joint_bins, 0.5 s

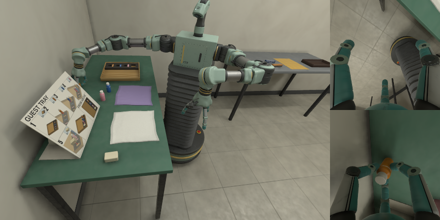R joints 74 79 -86 50 -117 79 41, 389 -787 57, 11 -23 -97, 1 97 -23, 27, tips 0 -23 146, 19 10 146, -18 10 146. L joints 98 30 -94 94 -119 109 -61, 524 132 169, 0 0 -100, 0 -100 0, 142, tips 0 82 147, 71 -41 147, -71 -41 147. Torso joints 339. Base. Camera 1189 117 715, -75 -19 -64, -31 95 7

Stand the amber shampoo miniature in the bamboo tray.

154 131 133 189 87 175 163 22 128 129 127 127 128 127 129 127 127 128 128 128 128 128 128 128 255 128 128 128 128 128 128 128 128 128 128 128 128 128
